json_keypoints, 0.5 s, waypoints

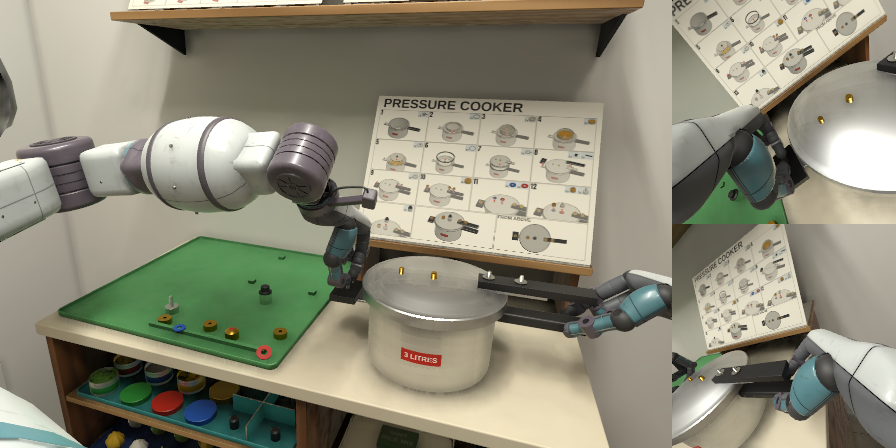R 827 -321 109, -21 80 -57, 97 25 0, 10, tips 22 37 153, 23 81 154, 9 55 78. L 738 22 112, -1 0 -100, -99 -16 1, 1, tips 24 -41 134, 28 -71 136, 9 -54 85. Base. Camera 137 -352 455, 79 52 -32, 56 -83 1
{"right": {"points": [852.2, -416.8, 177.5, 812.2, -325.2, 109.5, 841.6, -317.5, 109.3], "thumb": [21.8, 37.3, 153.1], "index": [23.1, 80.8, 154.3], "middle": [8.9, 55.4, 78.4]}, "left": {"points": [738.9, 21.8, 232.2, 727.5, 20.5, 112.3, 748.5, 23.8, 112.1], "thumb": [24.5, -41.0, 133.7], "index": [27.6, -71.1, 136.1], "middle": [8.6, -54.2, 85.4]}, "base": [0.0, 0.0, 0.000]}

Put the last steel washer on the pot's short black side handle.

{"right": {"points": [852.4, -416.1, 177.2, 817.3, -323.2, 109.1, 836.6, -318.0, 109.1], "thumb": [24.8, 67.1, 142.2], "index": [28.2, 52.6, 143.6], "middle": [8.9, 55.5, 79.2]}, "left": {"points": [737.7, 23.8, 230.5, 726.9, 22.1, 110.6, 746.7, 25.3, 110.5], "thumb": [24.6, -43.6, 132.8], "index": [28.0, -68.4, 134.8], "middle": [8.6, -54.2, 84.7]}, "base": [0.1, -0.1, 0.000]}
